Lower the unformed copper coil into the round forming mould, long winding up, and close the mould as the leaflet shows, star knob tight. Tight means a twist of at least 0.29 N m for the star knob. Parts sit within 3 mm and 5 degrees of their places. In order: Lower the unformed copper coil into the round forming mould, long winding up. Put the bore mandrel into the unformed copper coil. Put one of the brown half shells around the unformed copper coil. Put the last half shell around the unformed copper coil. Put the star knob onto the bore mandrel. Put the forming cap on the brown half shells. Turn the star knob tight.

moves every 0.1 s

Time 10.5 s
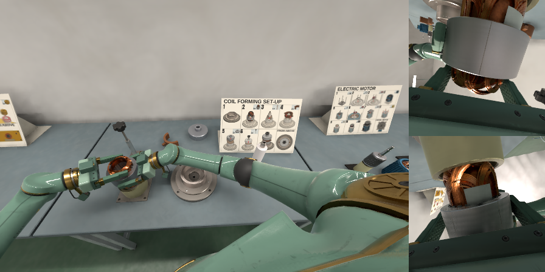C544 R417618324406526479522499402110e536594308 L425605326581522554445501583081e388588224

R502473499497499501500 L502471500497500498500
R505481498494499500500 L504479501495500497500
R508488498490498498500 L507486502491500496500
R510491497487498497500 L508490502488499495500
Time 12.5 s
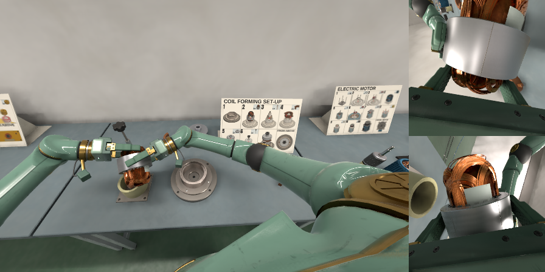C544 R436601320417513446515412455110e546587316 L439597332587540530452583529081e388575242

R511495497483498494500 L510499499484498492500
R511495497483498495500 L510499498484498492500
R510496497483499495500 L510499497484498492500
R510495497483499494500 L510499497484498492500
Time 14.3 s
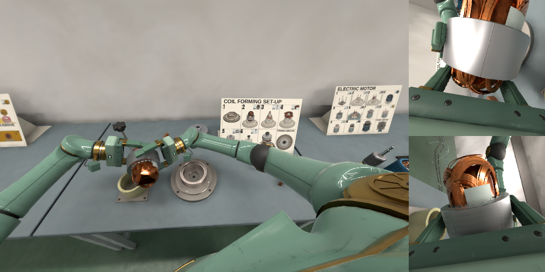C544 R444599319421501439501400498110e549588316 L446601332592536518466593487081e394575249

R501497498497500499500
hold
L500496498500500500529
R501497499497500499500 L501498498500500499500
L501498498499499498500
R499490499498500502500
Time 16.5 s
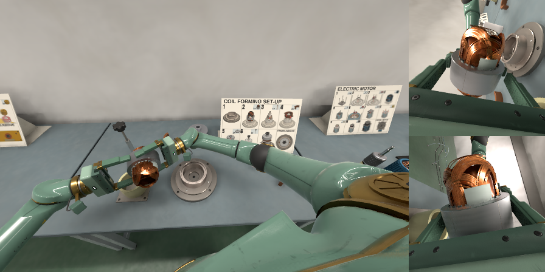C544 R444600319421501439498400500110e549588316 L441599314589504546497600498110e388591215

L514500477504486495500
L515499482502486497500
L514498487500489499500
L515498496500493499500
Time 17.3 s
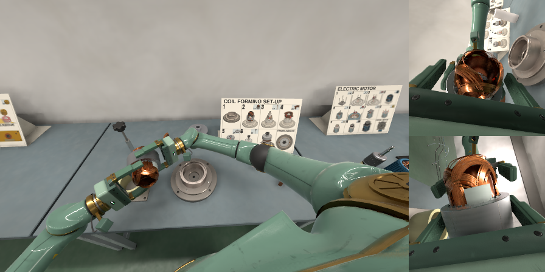C544 R444600319421501439498400500110e549588316 L454599311577497564503600501110e394598205

L505499501
hold
L501499498500499500460
L501499499500499500460
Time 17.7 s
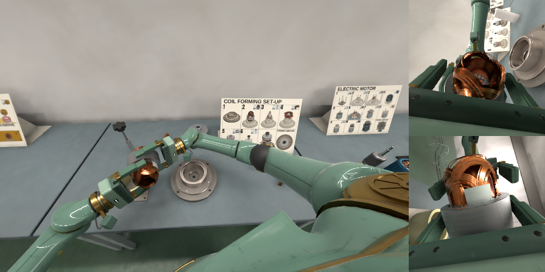C544 R444600319421501439498400500110e549588316 L455599312576497565503600501092e394598206

L501499499500500500476
hold
R501496498500500501505
R500496498500504501500
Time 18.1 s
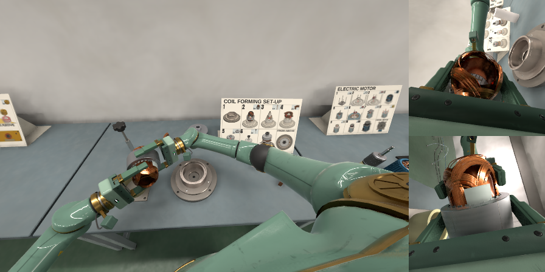C544 R444600319421501439499400501110e549588316 L455600312576497565503600500080e395598206

R500496499500511501500
R500496499500516501500 L502497498501500501500
R501496499501517501500
R501496500501517500500
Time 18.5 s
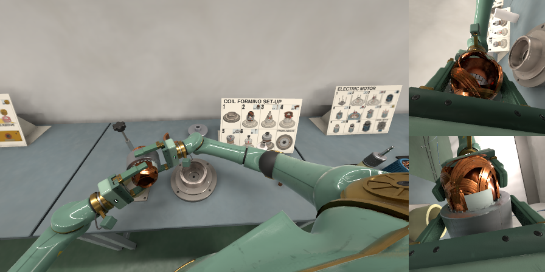C544 R443600320410500456499400501110e558593312 L455599312576497565503600501080e394598205

R500497500500517500500 L501498499
R500496500500517501500
R500496500501516501500
R500496500501516500500
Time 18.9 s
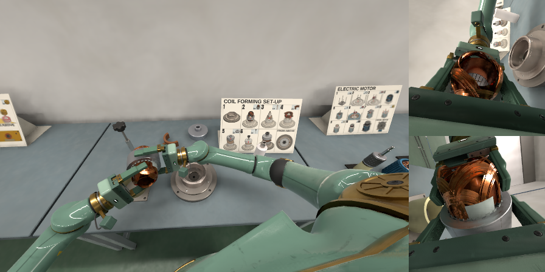C544 R443600321402501479499400501110e565596307 L455599312576497564503600501079e394598205

R500495500501517500500
R500496500502517501500 L502498499
R500494499502516502500
R501494498501512502500
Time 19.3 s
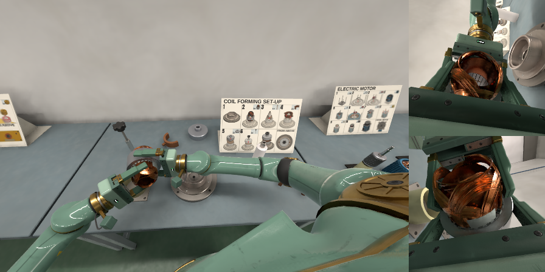C544 R443600321400501504499400501110e570594309 L455599312576497565503600501080e394598205

R501494498
R500496498
R500495497
hold
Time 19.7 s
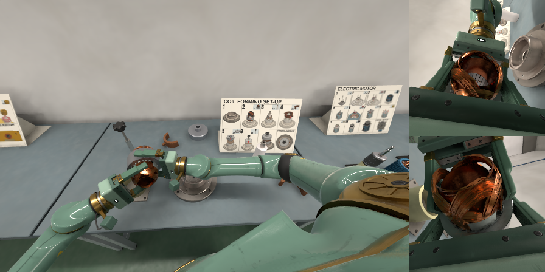C544 R443600322400501509499400501110e570592310 L455599312576497565503600501080e394598205

R500494497501500501490
R502495498499500500500 L503497500498500499500
R505495499496499499500 L506496501495499498500
R509495500493499498500 L509494503492499497500
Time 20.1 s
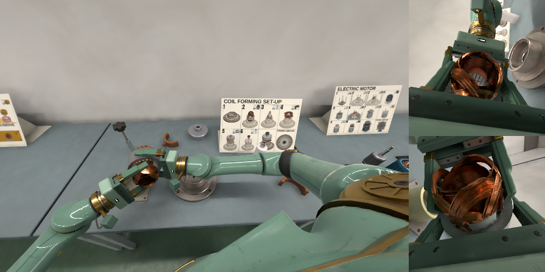C544 R444600322400503509497400505110e571590312 L456599312576499565505600497080e394597206

R512496500490499497500 L513493504489500496500
R514496501487499496500 L515491505487500495500
R515497501486499495500 L515490505486500494500
R515497501486499495500 L515488505486500494500
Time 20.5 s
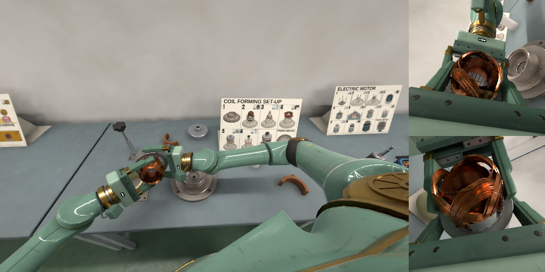C544 R450600324401512508490403524110e575581318 L462597314576506565512597477079e388591213

R515497501486498495500 L515488506486500494500
R516497502487498495500 L515488507487500494500
R516498502487499495500 L515488507487501494500
R516498502486499495500 L514488508487501494500
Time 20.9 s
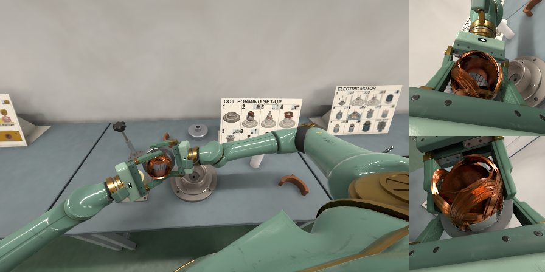C544 R456601326402521504483413545110e580570322 L468595317576515563520587456079e382579225

R516499502486498495500 L514488508487500494500
R516499502486498495500 L514489508487500494500
R517500502486499495500 L514489509487500494500
R517501502486499495500 L514490509487500494500
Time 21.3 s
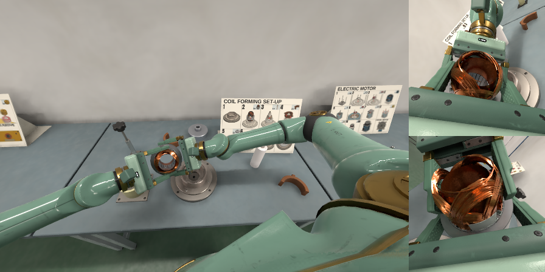C544 R463601327404529497476427564110e583562324 L474594321578522559527573437079e380564238

R517503502486499495500 L514492509487501494500
R516504502486500495500 L513494510487501494500
R516505502487500495500 L512494510487501494500e510502514
R516505502487500495500 L512494510488500494500
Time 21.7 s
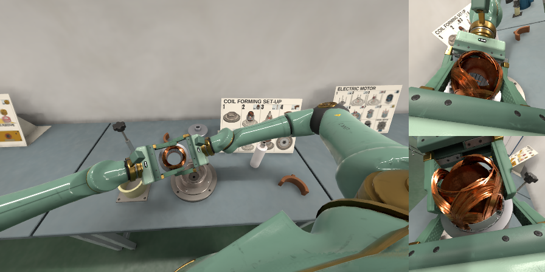C544 R469603329407535490471446579110e586555325 L479594324581529552531554422079e384561247

R516506502487500495500 L512496510487500494500
R516506503486500495500 L512495512487501494500
R517506503486500494500 L512496512487501494500
R517506503487500494500 L512496511487500494500
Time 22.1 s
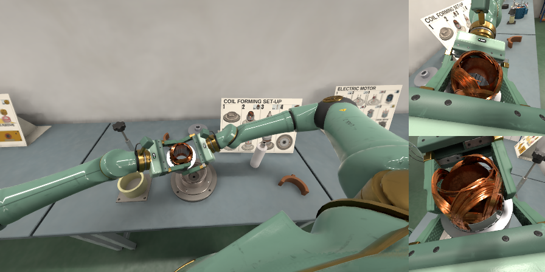C544 R476606331410539482469467589110e587551325 L485595328584532544534532412079e390563253

R516506502487500494500 L511497511487500495500
R516507502487500494500 L510497511487500495500
R515506502488500494500 L510498511488500495500
R513508501490500495500 L508499509490500496500
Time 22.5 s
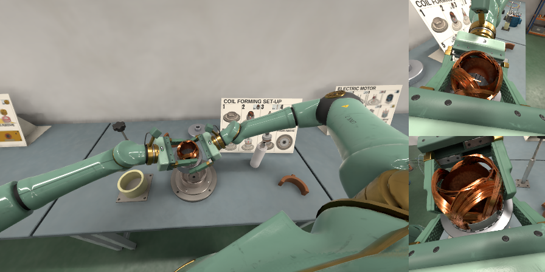C544 R482608333413541474467489594110e587548326 L490597333587534536535510407079e396564258

R510509500493500496500 L505500507493500497500
R506513498496500497500 L502505505496500498500
R503517498 L500509503
R502518497500499499500 L499511501
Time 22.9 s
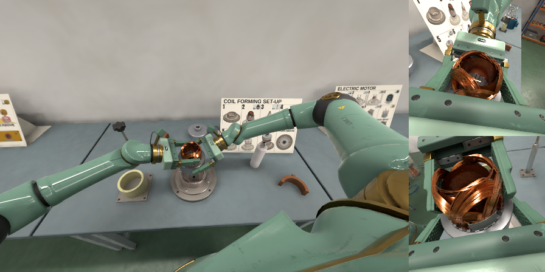C544 R484614334414541472468498595110e586550326 L492602334588534532534501406079e400568260

R502516497 L499509501
R502511496 L498504501
R502505496
L498494501
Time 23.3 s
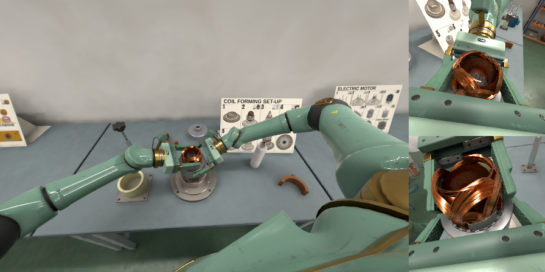C544 R484619334414541471468499595110e585553326 L492607334588534532534501406079e402572259

R501500497
hold
R502502497 L498495501501500500500
R502507497500499498500 L498499501501500499500
R502511497500499497500 L498504501500499498500
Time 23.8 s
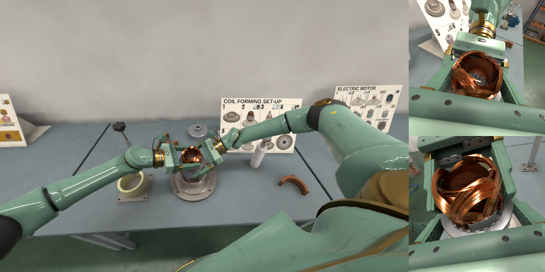C544 R484620334414542471468499595110e584554326 L492608335588534532534500406079e402573259

R502513497 L498506501
R502513497 L498506501501500500500
R502511496501500500500 L499504500
R502509497 L499502500
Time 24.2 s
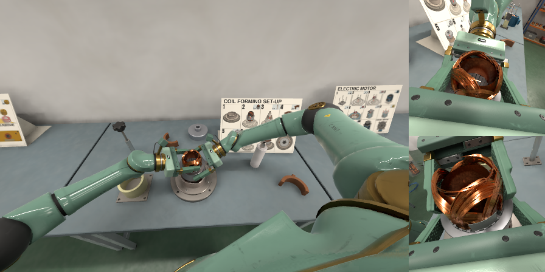C544 R484625334415543471468500595110e582557326 L492614335589533532534499406079e405577258

R502507497 L499500501
R502506497 L498499501
R502506497 L498499501
R502506497 L498499501
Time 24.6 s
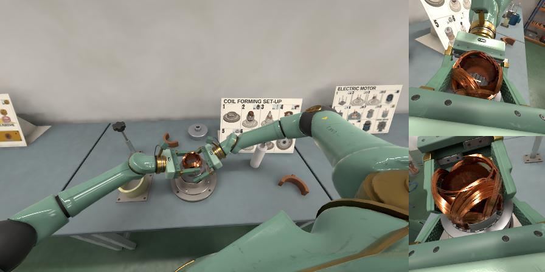C544 R484628334414543471468500595110e581559326 L492617335589533532534499406079e406578257

R502506497 L498499501
R502506497 L498499501
R502507497 L498500501
R502504497 L498497501
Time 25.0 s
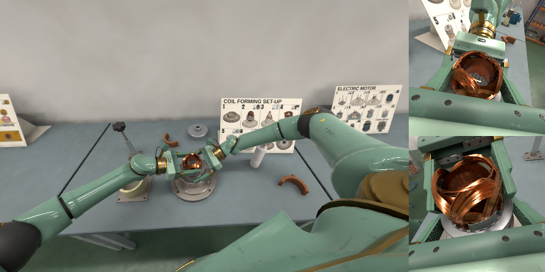C544 R484630334414543471468500595110e581561326 L492619335589533532534499406079e407580257

hold
hold
R500498499500500500500 L499497499500500500500
hold
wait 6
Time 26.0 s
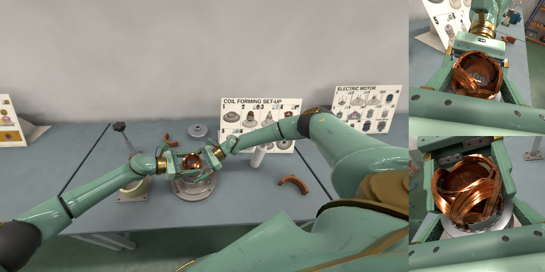C544 R484630334414543471468500595110e581561326 L492619335589533532534499406079e407580258

R500499499500500500514 L500499499500500500531
R500501498
R501505497501499500500 L499500500501500500500
R501506496
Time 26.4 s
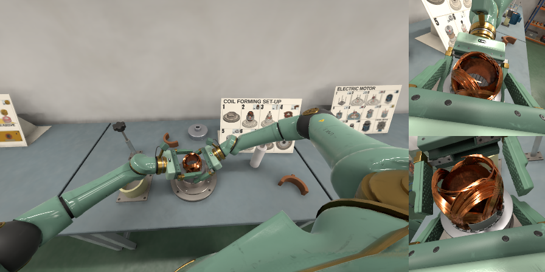C544 R484631335414543471468499595110e580561326 L492618336589533532534500406110e407580258

L499501500
hold
R502505497
R507501498 L494496497
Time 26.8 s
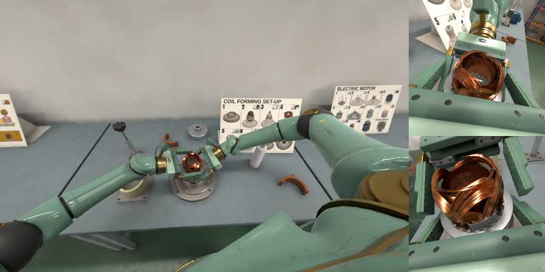C544 R484630335414542471468499595110e581561326 L492619335589532532534500406110e407580258

R515496501 L487492494
R523486505 L480488492
R531474507 L476486489
R533467508501499500500 L471483487
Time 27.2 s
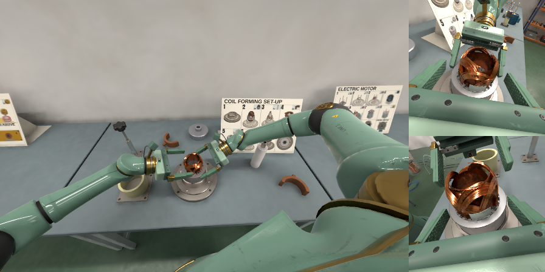C544 R493623337415543471467499595110e586556325 L482614332589533533534500406110e400577254

R529467508503499500500 L465481485500499501460
R517473506506497500500 L456480486499495504460
R506479504510495501500 L448480488497491507460
R501481502515493502500 L445479488495488510460
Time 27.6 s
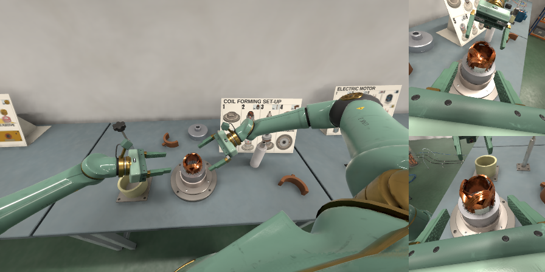C544 R499612339416546472463488592110e595548322 L463606326582540540543501410054e385567245

R500480501520492503500 L445478488494486512468
R499478501524490504500 L444478488493486512500
R498477501526488504500 L443478487492486511500
R497476502526487503500 L442479487491486511500
